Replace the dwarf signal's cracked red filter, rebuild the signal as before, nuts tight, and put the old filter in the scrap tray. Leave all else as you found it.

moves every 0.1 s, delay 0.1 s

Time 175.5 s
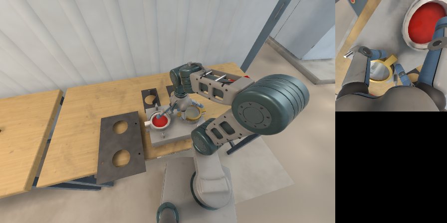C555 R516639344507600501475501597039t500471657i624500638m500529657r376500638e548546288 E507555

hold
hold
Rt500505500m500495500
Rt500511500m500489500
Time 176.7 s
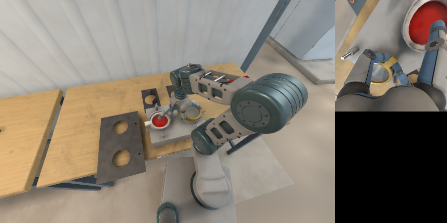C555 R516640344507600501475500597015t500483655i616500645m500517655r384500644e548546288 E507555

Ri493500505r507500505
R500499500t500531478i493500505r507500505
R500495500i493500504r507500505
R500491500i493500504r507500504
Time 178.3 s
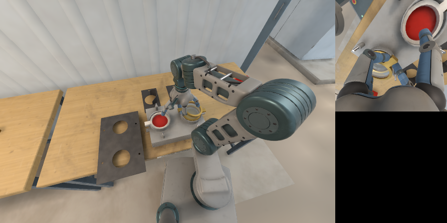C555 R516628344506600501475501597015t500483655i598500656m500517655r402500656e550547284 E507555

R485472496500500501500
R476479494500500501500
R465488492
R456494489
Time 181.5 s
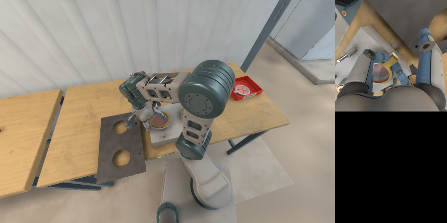C555 R470643332509600503474500597015t500483655i598500656m500517655r402500655e519545296 E507555

hold
R501499500500500500500
hold
hold
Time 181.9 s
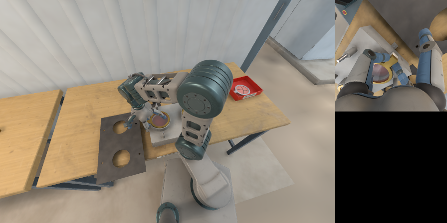C555 R470643332509600503474499597015t500483655i598500656m500517655r402500655e518545296 E507555

hold
R500499500500500500500
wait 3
Rt500529480m500456462
R501501500t500515492m500476485
R502501501t500499500m500501500
R502500501499501500500t500498500m500502500
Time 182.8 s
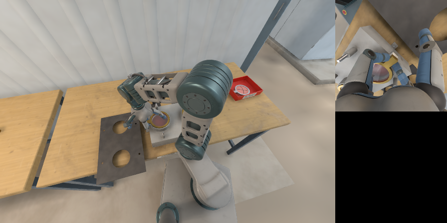C555 R470643332509600503474499597016t500483655i598500656m500517655r402500655e518545296 E507555

Rt500496500m500504500
Rt500492500i509500495m500508500r492500496
R501500500t500490501i515500491m500510501r489500494
Rt500493502i515500491r479500487
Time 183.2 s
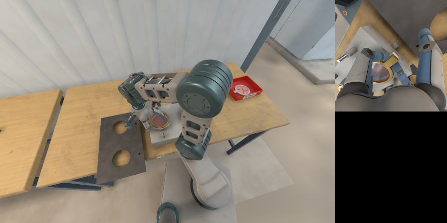C555 R470643332509600502475500597028t500476655i602500654m500523656r399500654e518545296 E507555

Ri514500490m500504501r482500488
Ri513500490r486500489
R500500500i510500492
Ri507500494r496500496
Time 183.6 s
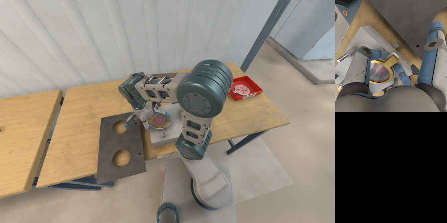C555 R470643332509600502475500597039t500471657i619500642m500529657r379500641e518545296 E507555

hold
R499491499
R497478498500500501500t500498500m500502500r499500499
R487475493t500486500m500514500
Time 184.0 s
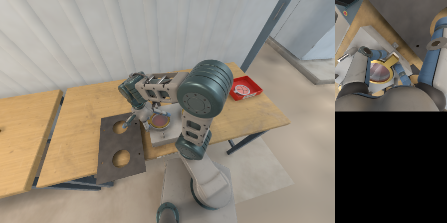C555 R470641332509600502475500597039t500471657i624500638m500529657r377500639e520545295 E507555

R475483486500500502500t500474500m500526500
R464493480499500502500t500466500m500535500
R459498477499500502500t500470500m500532500
R456500476499500503500
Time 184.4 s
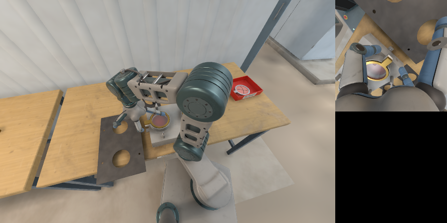C555 R458635326506600502475500597096t500441658i624500638m500556658r376500638e513545294 E507555

R455500476499500503500
R457501476499500503500
R459503477499500503500
R468511482499500503500
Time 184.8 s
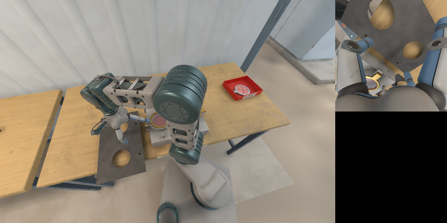C555 R440635315503600501475500597124t500428658i624500638m500572657r376500638e501547292 E507555

R480522489
R491529495
R498529499500500501500
R500520500
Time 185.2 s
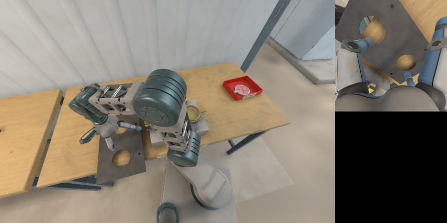C555 R432645311501600500475500597124t500428658i624500638m500572657r376500638e493549293 E507555

hold
R501501500
hold
hold
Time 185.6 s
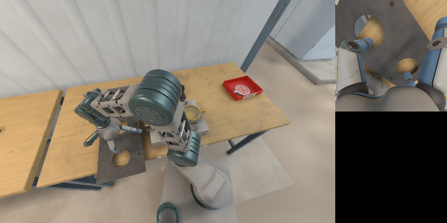C555 R432648311500600500475500597124t500428658i624500638m500572657r376500638e493549293 E507555

R500508501
R499520501
R499526501
R500525501
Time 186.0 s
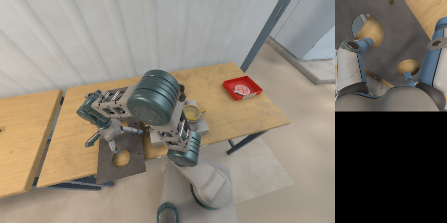C555 R432654311500600500475500597124t500428658i624500638m500572657r376500638e489550294 E507555

R500521500
R500518500
R500513500
hold
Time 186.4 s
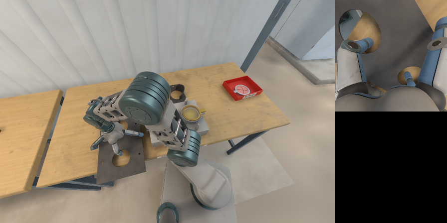C555 R431662311501600500475500597124t500428658i624500638m500572657r376500638e485552295 E507555

hold
Rt500501500m500498500
Rt500511500m500488500
hold
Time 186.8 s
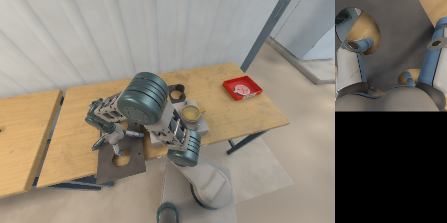C555 R431663312500600500475500597123t500429658i624500638m500571657r376500638e485552295 E507555

Rt500511500m500488500
Rt500511500m500488500
Rt500511500m500489500
Rt500506499i498500502m500490499r501500501
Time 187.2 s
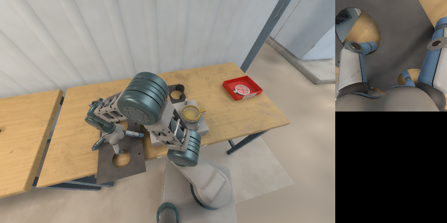C555 R431663312500600500475500597094t500443658i624500638m500557658r376500638e485552295 E507555

Rt500514497i494500505m500477496r504500503
Rt500523494i493500506m500464490r507500506
Rt500524495i493500505m500463490r507500506
Rt500526494i493500505m500461488r507500505
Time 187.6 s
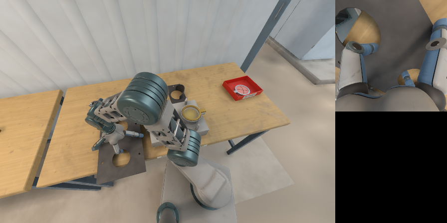C555 R432663311500600500475500597089t500446657i620500642m500554657r380500642e485553295 E507555

Ri493500505r507500505
Rr507500505
Rt500525494i493500505r507500505
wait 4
R501497500
hold
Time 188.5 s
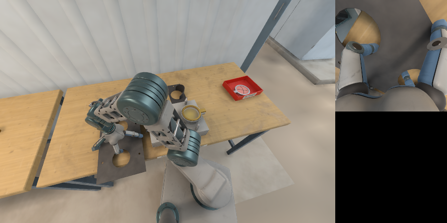C555 R431663312500600500475500597089t500446657i619500642m500554657r382500643e485552295 E507555

hold
hold
R500481500
R500465500
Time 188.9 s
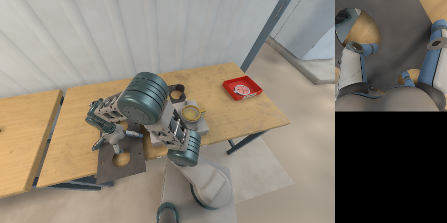C555 R432663311501600500475500597089t500446657i619500642m500554657r382500643e487552295 E507555

R500457499
R501456499
R500457500
R501458500500500500500
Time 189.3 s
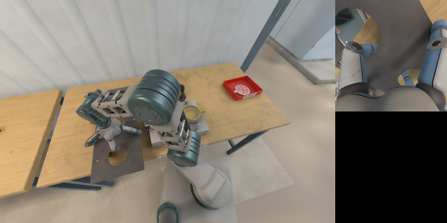C555 R432645311500600500475500597089t500446657i619500642m500554657r382500643e495548292 E507555

R504462501500502500500
R508467503500506500500
R517476507500513500500
R526484510500520500500
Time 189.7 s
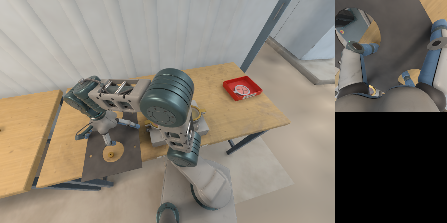C555 R434631312500600500481500598089t500446657i619500642m500554657r382500643e502546291 E507555

R534492513500525500500
R538496515500529500500
R540499516500531499500
R541499516500531499500
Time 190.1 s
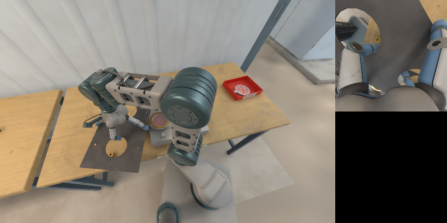C555 R448628318499600500520500598089t500446657i619500642m500554657r382500643e514545289 E507555

R541498515500530500500
R541498515500530500500
R540498516500530499500
R540498516500530499500
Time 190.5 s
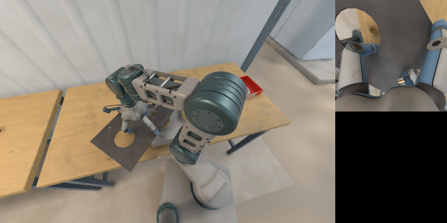C555 R466628325499600500561500579089t500446657i619500642m500554657r382500643e525545285 E507555

R540498515500530500500
R541498515500530500500
R541498516500527499500
R542498517500523499500
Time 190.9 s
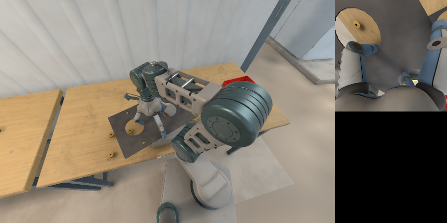C555 R481628331499600500587500549089t500446657i619500642m500554657r382500643e531547281 E507555

R544499517500516500500
R546500517500510500500
R544501517
R538503515500501499500
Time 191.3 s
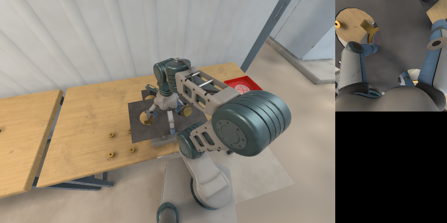C555 R502629339499600500597501524089t500446657i619500642m500554657r382500643e537548278 E507555

R524508509
R510511504
R501508501
R500502500
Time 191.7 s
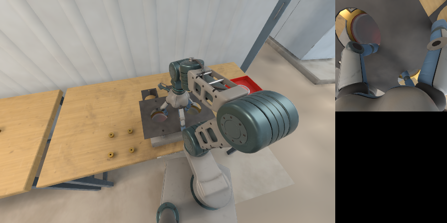C555 R510633343500600500597500524089t500446657i619500642m500554657r382500643e538548279 E507555

hold
hold
hold
hold
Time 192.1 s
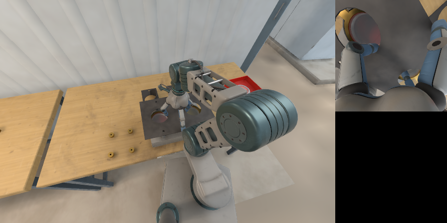C555 R510634343500600500597500524089t500446657i619500642m500554657r382500643e538548279 E507555

hold
R500499500
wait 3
R500500499
R500502499
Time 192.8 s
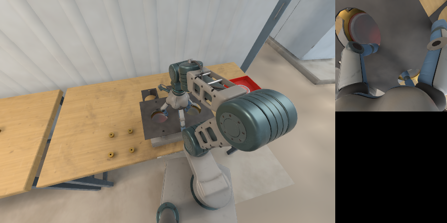C555 R510634343500600500597500524089t500446657i619500642m500554657r382500643e538548279 E507555

R500503499500501500500
R500503500
R500504500
R500506500
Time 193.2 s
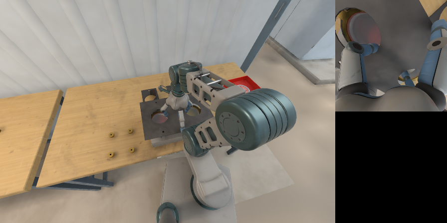C555 R510636343500600500597500523089t500446657i619500642m500554657r382500643e537547280 E507555

R500507499
R500506499
R500503499t500525495r507500505
hold
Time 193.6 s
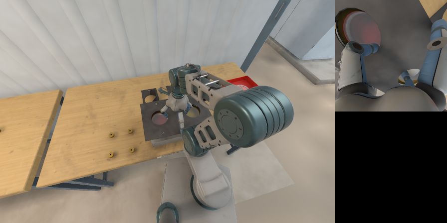C555 R510639342500600500597500524089t500446657i619500642m500554657r382500643e537547281 E507555

hold
hold
R501499500t500513498i497500503m500479496r503500503
Rt500500499i501500500m500499500r499500500
Rt500498500i499500500m500502500r500500499
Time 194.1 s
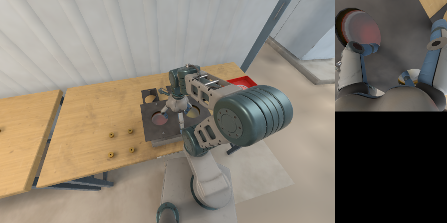C555 R510640342500600500597500524091t500445657i619500642m500556658r382500644e537547281 E507555

Rt500498500i501500499m500502500r500500499
Ri500500499
Rt500499500i502500498r497500498
Rt500495500i503500498m500505500r496500497
Rr496500497
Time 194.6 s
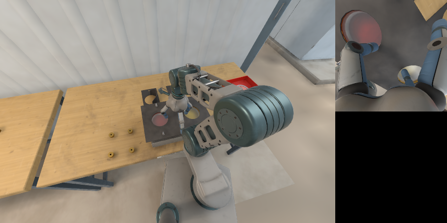C555 R510639343500600500597500523095t500443657i620500641m500557658r381500642e537547281 E507555

Ri503500498m500504500r496500497
hold
Rt500489500m500511500
Ri501500499r499500499
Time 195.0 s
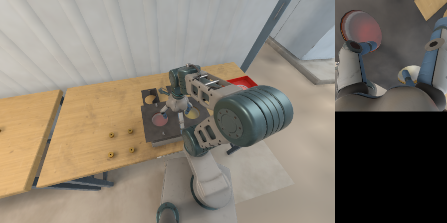C555 R510639343500600500597500523104t500439657i623500639m500562658r376500639e537547281 E507555

hold
Rt500497500
hold
hold
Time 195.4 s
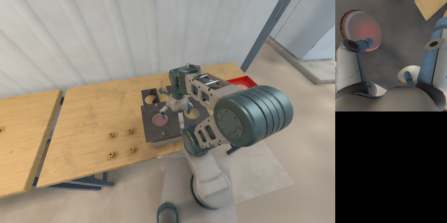C555 R510639342500600500597500523125t500428657i624500638m500572658r376500638e537547281 E507555

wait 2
R501486507500495500500
R502473517500488500500
R504473532500478500500
R506481545500469500500
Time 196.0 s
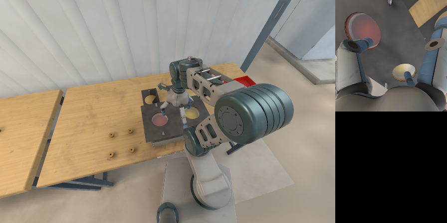C555 R511631350500600501592500540125t500428657i624500638m500572658r376500638e537546285 E507555

R507489553500464500500
R507495554500462500500
R507499554500462500500
R507502555501462500500
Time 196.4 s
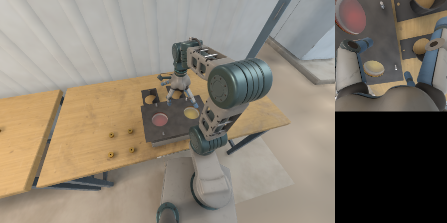C555 R514628372500600499557501582125t500428657i624500638m500572658r376500638e536546306 E507555

R507506554501463500500
R507511552501464500500
R506519551501465500500
R506525548501467500500
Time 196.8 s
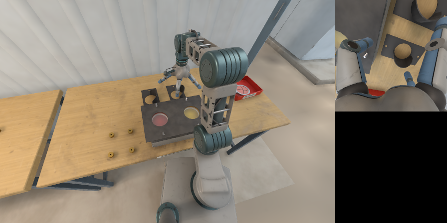C555 R517633394500600499507501600125t500428657i624500638m500572658r376500638e535552327 E507555

R505527540501472500500
R504526530501479501500
R502517517501489500500
hold
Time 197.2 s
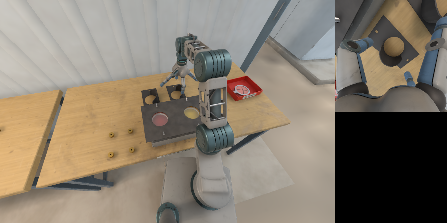C555 R518643407500600499476501597125t500428657i624500638m500572658r376500638e534561339 E507555

hold
hold
R500513499501500501500
R498526499
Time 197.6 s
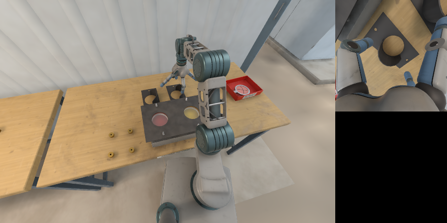C555 R518645407500600500476500597125t500428657i624500638m500572658r376500638e534561339 E507555

R498530499
R499529499
R500528500
R500526500
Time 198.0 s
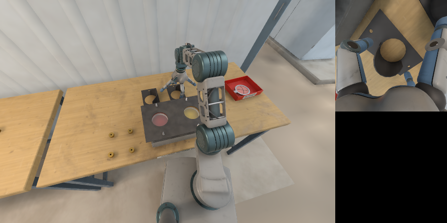C555 R518656407500600500476500597125t500428657i624500638m500572658r376500638e534563342 E507555

R500516500
hold
hold
Rt500507500m500495500
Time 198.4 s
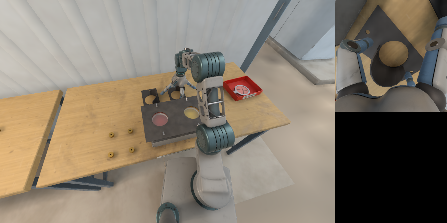C555 R518661407499600500476500597125t500428657i624500638m500572658r376500638e533565344 E507555

Rt500513500m500489500
Rt500512500m500489500
Rt500512500m500489500
Rt500505500m500495500
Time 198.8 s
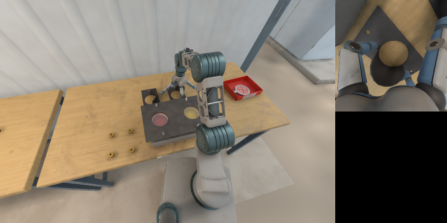C555 R518661407499600500476500597102t500441657i624500638m500562658r376500638e534565344 E507555

Rt500501500m500499500
Rt500510499i498500501m500484499r502500501
Rt500520497i495500504m500468495r505500504
Rt500528494i493500506m500457490r507500506
Ri493500505r507500505
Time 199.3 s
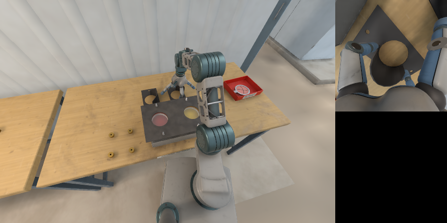C555 R518661407499600500476500597098t500444657i620500641m500560658r380500641e534565344 E507555

Rt500528493i493500505m500456488r507500505
Ri493500505r507500505
Rt500527494i493500505r507500505
Ri493500505r507500505
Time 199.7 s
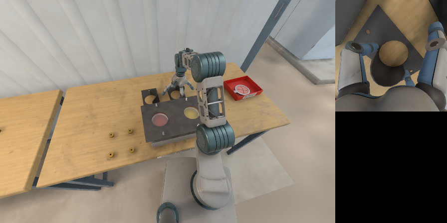C555 R518661407499600501476499597097t500445657i612500647m500561658r388500647e534565343 E507555

Ri493500505r507500505
R500497500i493500504r507500504
R500482500i492500504r508500504
R500466500
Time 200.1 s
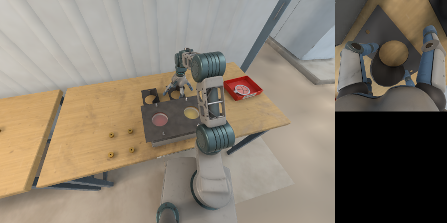C555 R518661407499600500476500597097t500445657i605500652m500561658r395500652e534565343 E507555

R500457499i494500503r506500503
R500456500
R500457500
R500458500
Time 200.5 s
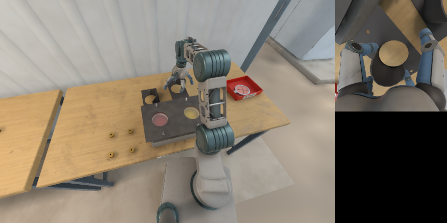C555 R518643407499600501476499597097t500445657i598500655m500561658r402500655e534560339 E507555

R501461497
R503464492
R506473480
R510482468
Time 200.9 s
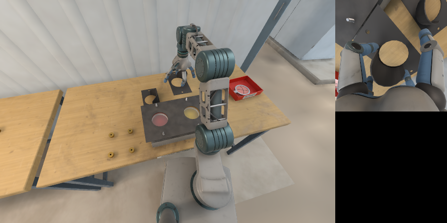C555 R519626403499600501476499597097t500445657i598500656m500561658r402500656e536555332 E507555

R513491457
R516497450
R517499447e521484452
R517499446
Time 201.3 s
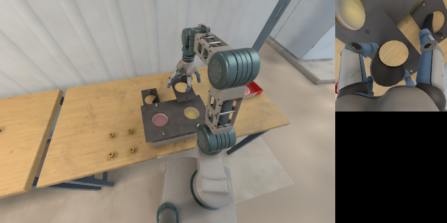C555 R525624383499600501476499597097t500445657i597500656m500561658r402500656e543547313 E507555

R517499446
R516499446
R516499447
R516500449
